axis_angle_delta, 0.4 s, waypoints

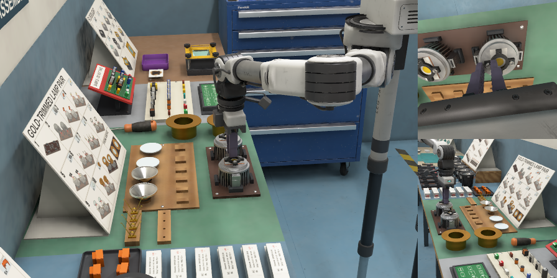R 571 -34 88, -1 -1 -100, -7 100 -1, 14. Base. Camera 766 1242 741, -10 -90 -43, -99 12 -2

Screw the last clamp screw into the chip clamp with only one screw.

position: 0.0 0.1 -0.1; rotation: 0.01 0.00 1.00 56.6; gripper: 1.4
base: -0.1 0.0 0.0
